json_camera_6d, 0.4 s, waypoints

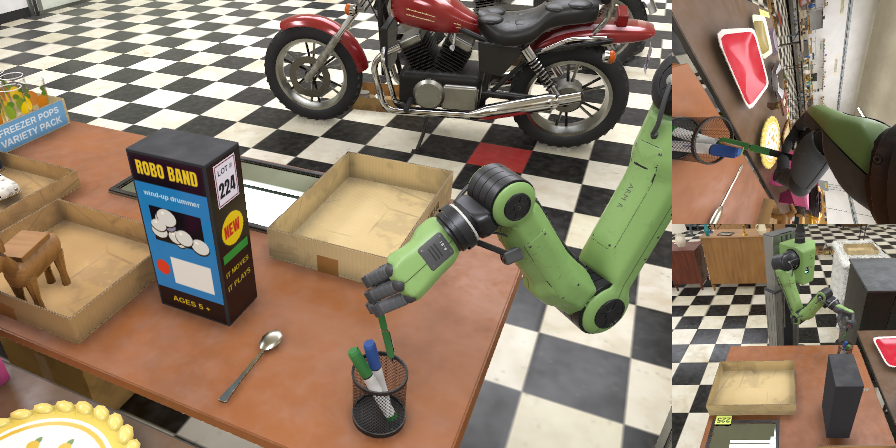R 47 103 807, -67 43 60, -44 43 -79, 0, tips 19 35 106, 19 54 108, 7 44 67, -10 42 59. Camera 737, -2 -84 -54
{"arm": {"position": [0.047, 0.103, 0.807], "rotation": [0.600, 0.794, 0.095, -0.439, 0.426, -0.791], "gripper": 0.000, "thumb": [0.019, 0.035, 0.106], "index": [0.019, 0.054, 0.108], "middle": [0.007, 0.044, 0.067], "ring": [-0.010, 0.042, 0.059]}}

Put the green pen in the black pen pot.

{"arm": {"position": [0.057, 0.118, 0.824], "rotation": [0.560, 0.812, 0.167, -0.408, 0.445, -0.797], "gripper": 0.000, "thumb": [0.018, 0.037, 0.105], "index": [0.019, 0.051, 0.107], "middle": [0.007, 0.044, 0.067], "ring": [-0.010, 0.040, 0.059]}}
